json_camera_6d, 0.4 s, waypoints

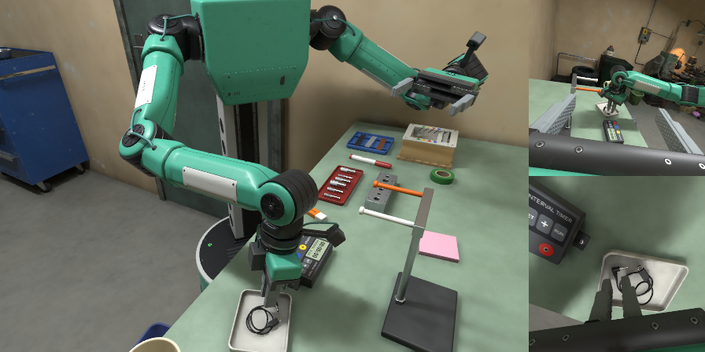R 8 214 581, -13 88 46, 24 48 -84, 13. L 320 -153 652, -73 42 -54, -68 -44 59, 110. Camera 512, -3 -86 -51
{"right": {"position": [0.008, 0.214, 0.581], "rotation": [0.962, 0.001, 0.275, 0.240, 0.481, -0.843], "gripper": 0.013}, "left": {"position": [0.320, -0.153, 0.652], "rotation": [-0.016, -0.794, -0.607, -0.682, -0.435, 0.587], "gripper": 0.110}}

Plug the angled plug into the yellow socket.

{"right": {"position": [0.007, 0.227, 0.590], "rotation": [0.962, 0.000, 0.274, 0.241, 0.480, -0.844], "gripper": 0.013}, "left": {"position": [0.320, -0.153, 0.652], "rotation": [-0.017, -0.795, -0.606, -0.683, -0.434, 0.588], "gripper": 0.110}}
